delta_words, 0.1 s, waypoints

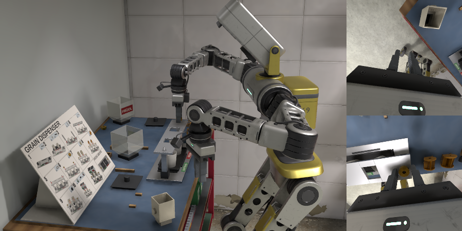R 6 695 1833, -1 100 1, 11 -1 99, 35. L 64 653 1220, 0 100 0, -34 0 94, 24. Base. Camera 1628, -1 35 94, 100 3 0

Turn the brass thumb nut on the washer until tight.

R right 0 ccw 26 L right 0 B500500500
